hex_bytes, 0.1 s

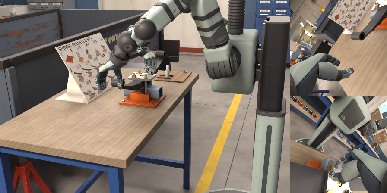R 12 446 1596, 2 100 -3, 64 -3 -77, 16, tips 13 19 104, 13 59 105, 6 37 62, -9 34 55. L -133 390 1192, 0 100 1, 82 0 -57, 40, tips 37 -22 103, 17 -75 105, 6 -75 107, -11 -74 102. Base. Camera 1388, -1 34 94, 100 3 0

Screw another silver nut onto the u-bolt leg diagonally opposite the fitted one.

8007FA7FC7FF8027CBE0180080D8008007F1800800800800800800800800800800800800800813800800800800800800800800800800800800800800800
